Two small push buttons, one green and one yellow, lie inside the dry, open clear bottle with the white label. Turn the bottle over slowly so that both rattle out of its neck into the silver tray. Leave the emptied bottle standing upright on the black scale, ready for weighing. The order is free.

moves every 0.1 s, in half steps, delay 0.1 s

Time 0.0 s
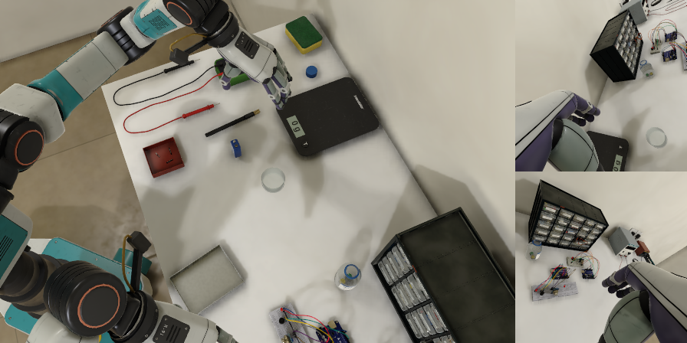C565 R475677265500600500593500463093t515490622i521603619m504605623r487605619l472601598e414642201 L494682375500600500407500537093t515510622i521397619m504395623r487394619l472399598e424691418

hold
R497492501 L498492499
R497478501e497482503 L497478501e503486497
R497460501e494466504 L497460501e504472495
R497448501e491456505 L497450501e503458497
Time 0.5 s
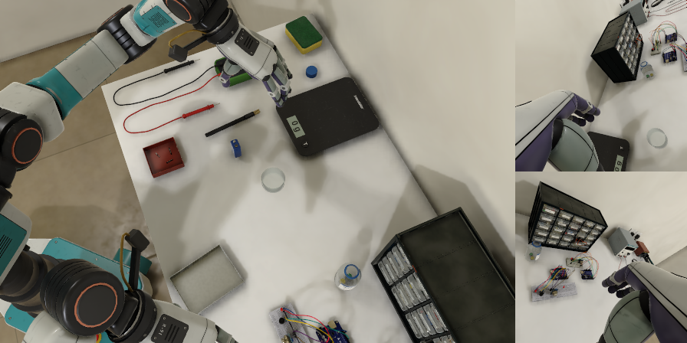C565 R475674265500600500593500463093t515490622i521603619m504605623r487605619l472601598e414640201 L494678375500600500407500537093t515510622i521397619m504395623r487394619l472399598e425689418

R498452499e491458505 L498452499e500456500
R500458500e492460503 L500458500e498458499
R500460500e492460503 L500458500e498460499
R500466500e493464501 L500464500e499464497
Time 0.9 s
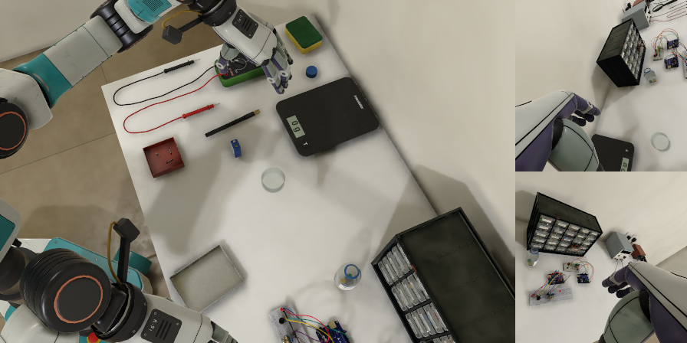C565 R475663265500600500593500463093t515490622i521603619m504605623r487605619l472601598e412631202 L494668375500600500407500537093t515510622i521397619m504395623r487394619l472399598e425679418

R501480498e496474500 L501480498e497478497
R503494499 Le500494496
hold
R500500500
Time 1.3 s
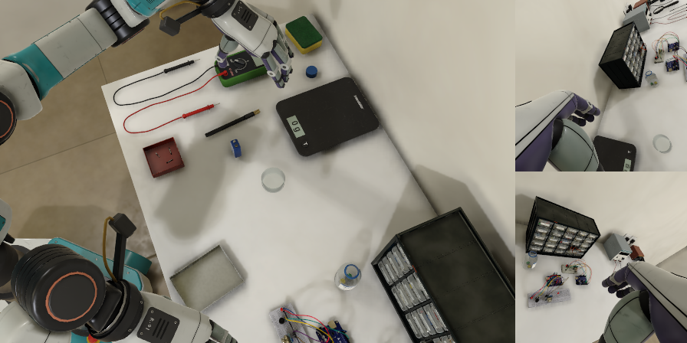C565 R475660265500600500593500463093t515490622i521603619m504605623r487605619l472601598e411625203 L494665375500600500407500537093t515510622i521397619m504395623r487394619l472399598e425674417

L499496502
hold
L500498500
L508504497496496499500
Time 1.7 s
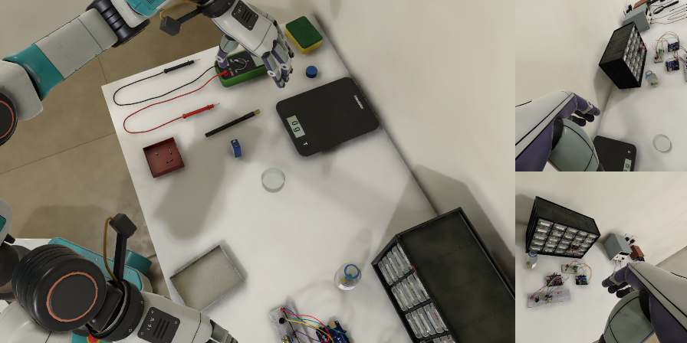C565 R475660265500600500593500463093t515490622i521603619m504605623r487605619l472601598e411625203 L494664375500600500407500537093t515510622i521397619m504395623r487394619l472399598e425675417

L523514492490486498500
L541528489484476498500
L556540484477470497500
L569552478474462496500e506528485
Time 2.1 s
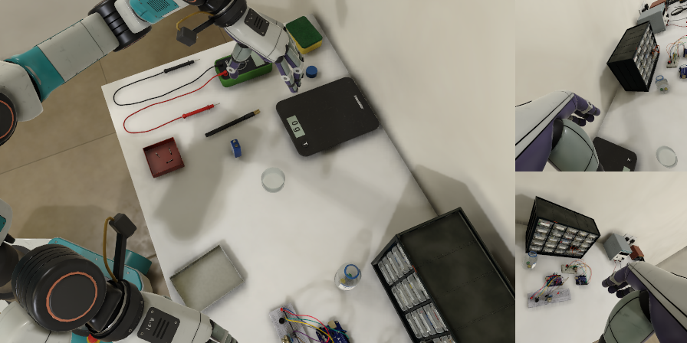C565 R475660265500600500593500463093t515490622i521603619m504605623r487605619l472601598e411625203 L501669372502600491403504525093t515510622i521397619m504395623r487394619l472399598e426677416

L580562474468456494500e505532483
L586574470464454492500e505542478
L588582464461452489500e504548474
L585590455460454486500e504550469
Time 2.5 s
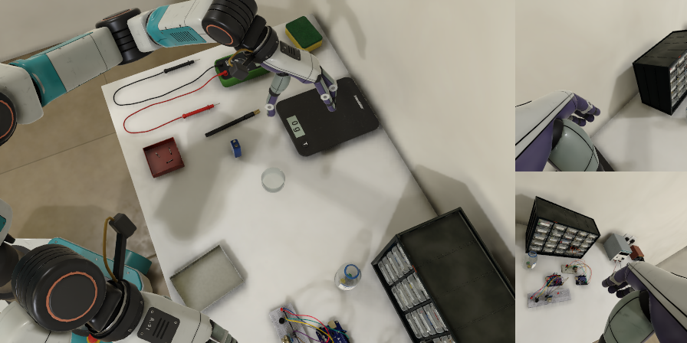C565 R475660265500600500593500463093t515490622i521603619m504605623r487605619l472601598e411625203 L519684365512594469401509490093t515510622i521397619m504395623r487394619l472398598e427684412

L576594445458460485500e503550467
L565592436457466483500e501550466
L552590426457472483500e500550463
L534586417459482484500e500548463
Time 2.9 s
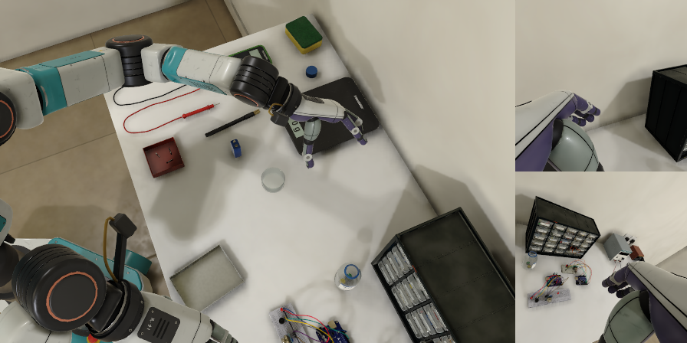C565 R475660265500600500593500463093t515490622i521603619m504605623r487605619l472601598e411625203 L536704352533578447409511459093t515510622i521397619m504395623r487394619l472398598e428694405

L517580410461490484500e497544464
L503572406464496488500e497538464
L492562408467502491500e498532467
L484552416470506494500e496528473
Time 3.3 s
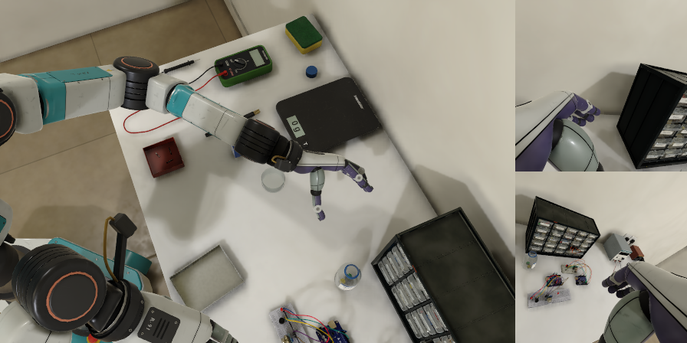C565 R475660265500600500593500463093t515490622i521603619m504605623r487605619l472601598e411625203 L539720331543557430413506451093t515510622i521397619m504395623r487394619l472398598e428704397

L481540430476508497500e496522477
L481528445482508497500e498516484
L486518464488506497500e499510491
L492508484494502500500e500504496
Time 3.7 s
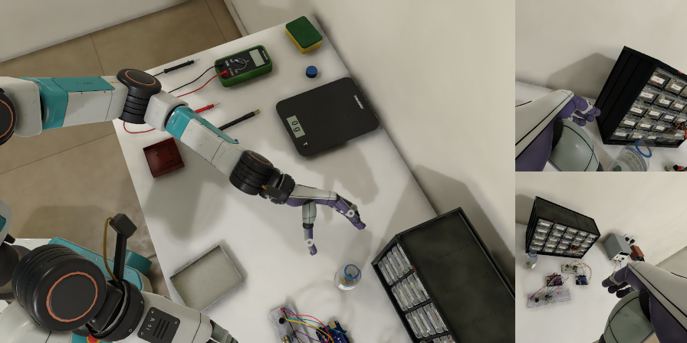C565 R475660265500600500593500463093t515490622i521603619m504605623r487605619l472601598e411625203 L535728316540543419410501456093t515510622i521397619m504395623r487394619l472398598e427709392

L497500497
hold
hold
hold
L507508481t500497500i500503501m500503500r500504500l500502501
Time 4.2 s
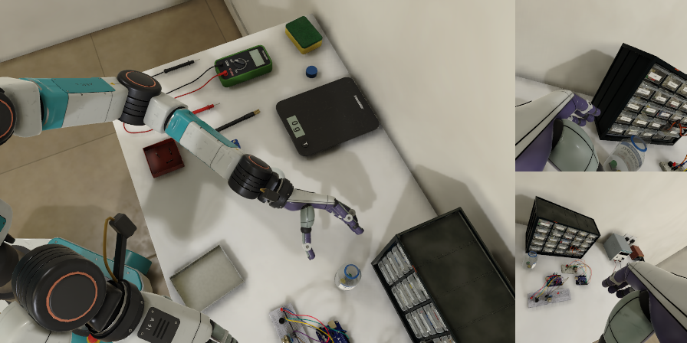C565 R475660265500600500593500463093t515490622i521603619m504605623r487605619l472601598e411625203 L535728315540542419410500456093t515510622i521397619m504395623r487394619l472398598e427709391

L517516464t500493500i500506502m500507500r500507500l500505503
L520520456t500490500i500509503m500510500r500510500l500507504
L519520458t500489500i500510503m500511500r500510500l500506503
L518518462t500489500i500511502m500511500r500511500l501507503
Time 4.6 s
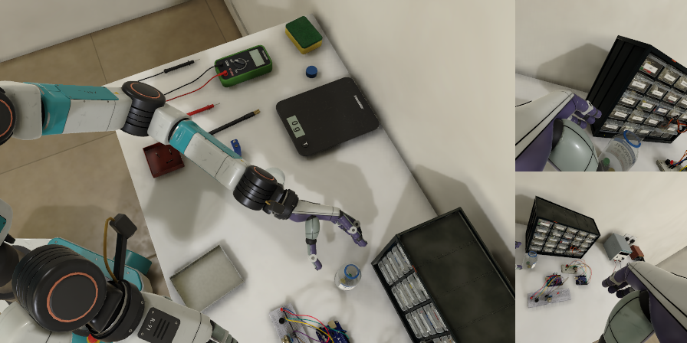C565 R475660265500600500593500463093t515490622i521603619m504605623r487605619l472601598e411625203 L538731309540542418410500456087t515503622i521402621m504401623r488401620l472403601e430712384

L515516467t500496500i500502500m500501500r500505500
L513512473t500493500i500503500m500501500r500505500l500505502
L509508478t500501500i500502500m500502500r500501500l500501500
L504504489t500498500m500505500r500502500l500502501
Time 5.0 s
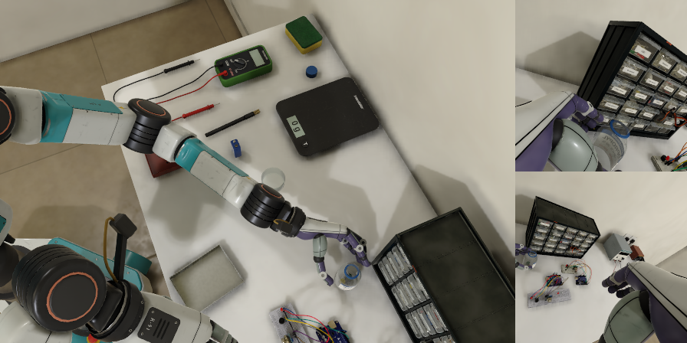C565 R475660265500600500593500463093t515490622i521603619m504605623r487605619l472601598e411625203 L541735301540542418410500456070t515494622i521410622m504408623r488411620l472410604e432715376

Lt500501500i500504501m500501500
Lt500494500i500505501m500501500
Lt500499500i500500501m500501500
Lt500498500i500501500
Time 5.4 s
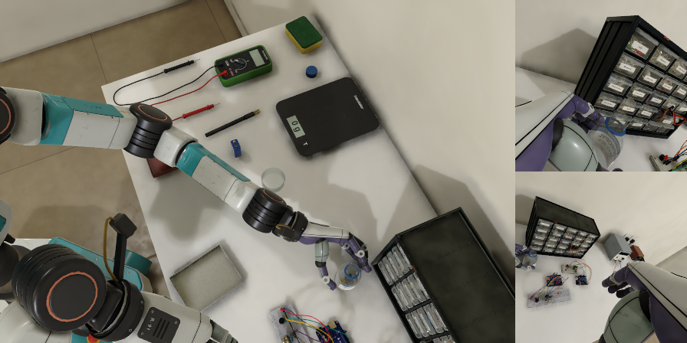C565 R475660265500600500593500463093t515490622i521603619m504605623r487605619l472601598e411625203 L542736300540542419410500456064t515492622i521414623m504411623r488412620l472412605e433715374

Lt500495500i500502500m500503500
Lt500499500i500501500r500502500l500503501
Lt500497500i500502500m500505500r500504500l500504501
Lt500498500i500502500m500505500r500504500l500504501
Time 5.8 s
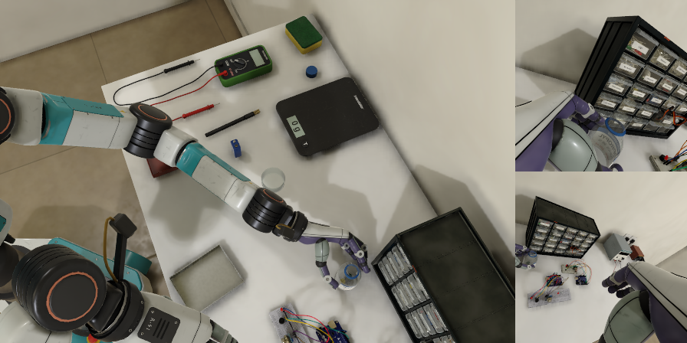C565 R475660265500600500593500463093t515490622i521603619m504605623r487605619l472601598e411625203 L542736300540542419410500456058t515488622i521416623m504414623r488413620l472413605e433715374

Lm500505500r500504500l500504501
Li500502500m500505500r500505500l500501500
Lt500498500m500505500
Lt500498500m500505500r500505500l500501500
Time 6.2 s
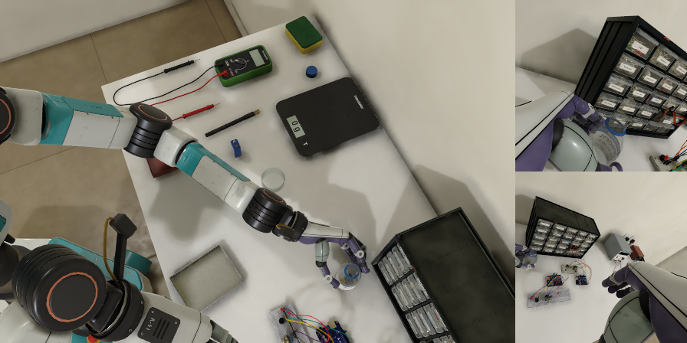C565 R475660265500600500593500463093t515490622i521603619m504605623r487605619l472601598e411625203 L542736300540542419410500456051t515486622i521419623m504420623r488419620l472417606e433715374

Lt500497500i500502500m500505500r500505500l500499500
Lt500497500m500505500r500505500l500498500
Lt500501500m500503500r500506500l500499500
Lt500502500m500500499r500506500l500502501
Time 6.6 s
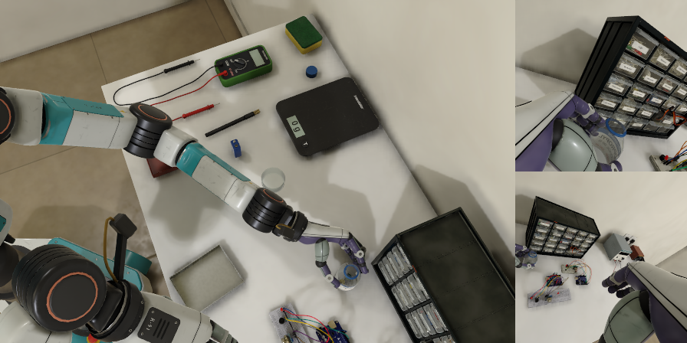C565 R475660265500600500593500463093t515490622i521603619m504605623r487605619l472601598e411625203 L542736300540542419410500456047t515484622i521420623m504425623r488425620l472416606e433715374

Li500501500r500506500l500504501
Lm500499500r500506500
Lr500500499l501505501
Li500501499l501505501
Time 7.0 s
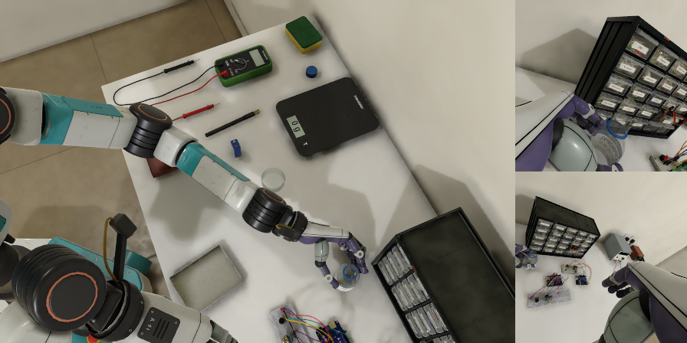C565 R475660265500600500593500463093t515490622i521603619m504605623r487605619l472601598e411625203 L542736300540542419410500456049t516487623i521421623m504425623r488430620l472419607e433715374

Li500501500l500505501
Li500503500l500505501
Li500505500r500499500l500505500
Li500505500l500504500
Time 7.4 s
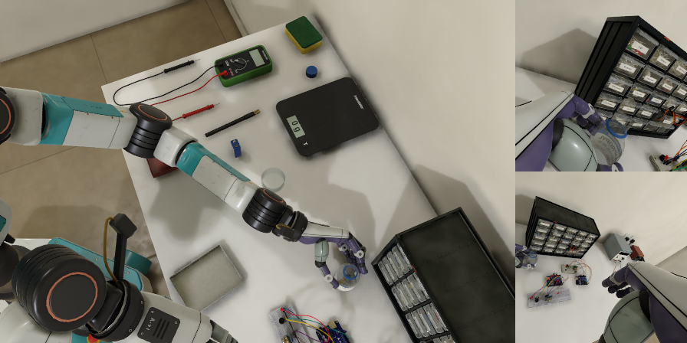C565 R475660265500600500593500463093t515490622i521603619m504605623r487605619l472601598e411625203 L542736300540542419410500456048t516487622i521423623m504424623r488428619l472426608e433715374

Li500506500l500504500
Li500505500r500499500l500506500
Lt499496500i500501500m500501500l500501500
Lt500490498i500502499m500503499
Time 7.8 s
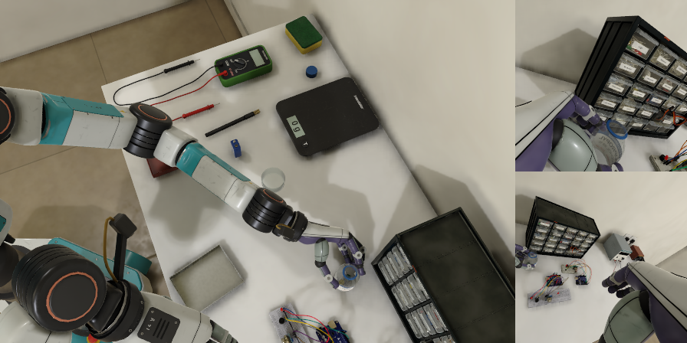C565 R475660265500600500593500463093t515490622i521603619m504605623r487605619l472601598e411625203 L542736300540542419410500456045t516487623i521428623m504424623r488427619l472432608e433715374

Lt500488498i500503499
L500496500i500506499m500503499
L500486500i500508500
L500474500t501492499
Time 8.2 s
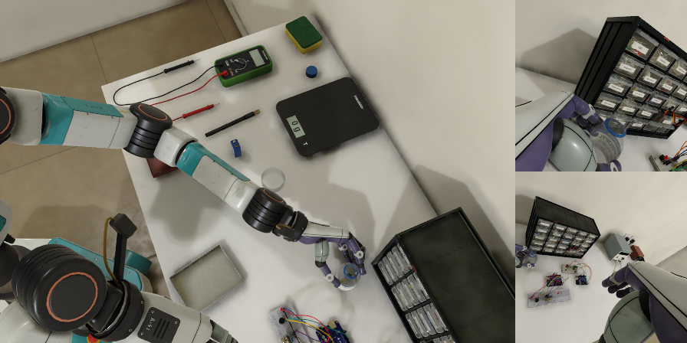C565 R475660265500600500593500463093t515490622i521603619m504605623r487605619l472601598e411625203 L542735300540542419410500456042t515484622i521427623m504426623r487427619l472430608e433715374

L499464502
L498460499
L498458499
L500468500e511484515
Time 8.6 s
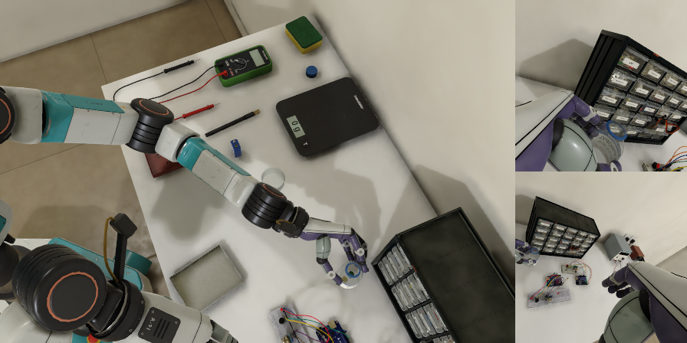C565 R475660265500600500593500463093t515490622i521603619m504605623r487605619l472601598e411625203 L542728300540542419410500456042t515484622i521428624m504426623r488427619l472430608e434713376

L497484501e509488510
L499496502e501496503
Lt501490499i499507499m500504500l500502500
Lt501492499i499506499
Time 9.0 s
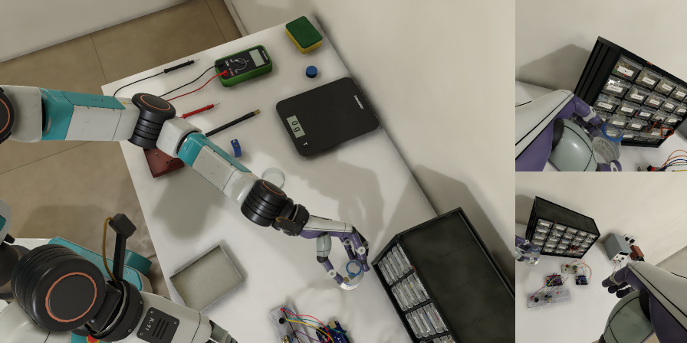C565 R475660265500600500593500463093t515490622i521603619m504605623r487605619l472601598e411625203 L542725300540542419410500456041t515484622i521428624m504426623r488427619l472430608e436711378

Lm500503500
L497498501499500502500
L489492500498500516500
L477484497496500531500
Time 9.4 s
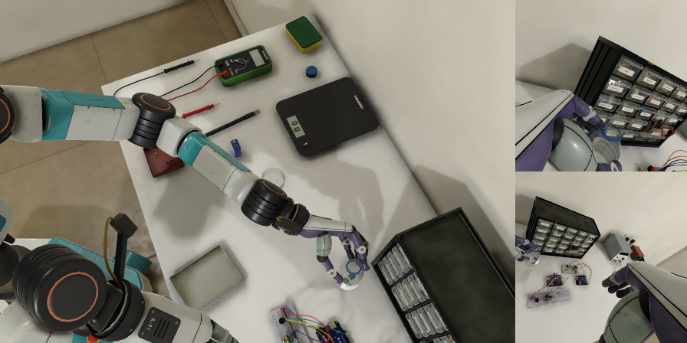C565 R475660265500600500593500463093t515490622i521603619m504605623r487605619l472601598e411625203 L542725300539543418410498456041t516484622i521428623m504427623r488427619l472432608e436711378

L463484496494500536500
L452486496493500538500t501491499
L441488496495500539500t501490499i500507499m500503499
L432490496496500537500t501489498
